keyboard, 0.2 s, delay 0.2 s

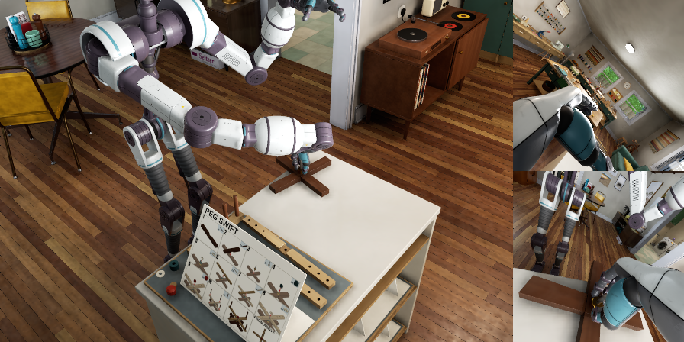R 115 1281 1561, 0 100 -3, -39 2 92, 16, tips 20 39 153, 35 78 155, 8 75 153. L 220 768 1870, 2 12 -99, -100 2 -2, 119, tips 21 14 152, 30 -130 154, 6 -130 154. Base. Camera 1329, -4 64 77, 100 6 0

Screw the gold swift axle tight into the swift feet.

R> a2 f1 s1 e19 x15 thumb 0 2 -1
